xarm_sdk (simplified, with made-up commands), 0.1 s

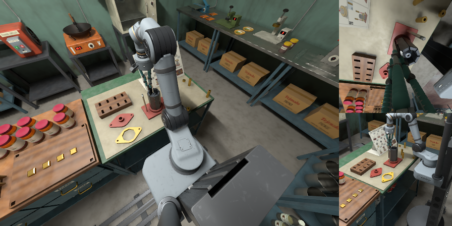R 559 -80 221, 0 0 -100, -51 -86 0, 20. Base. Camera -1 130 746, 46 -31 -83, -56 -83 0
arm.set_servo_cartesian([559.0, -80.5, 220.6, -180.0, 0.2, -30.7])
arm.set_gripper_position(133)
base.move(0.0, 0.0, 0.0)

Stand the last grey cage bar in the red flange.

arm.set_servo_cartesian([553.2, -80.2, 220.6, -179.9, 0.3, -30.7])
arm.set_gripper_position(60)
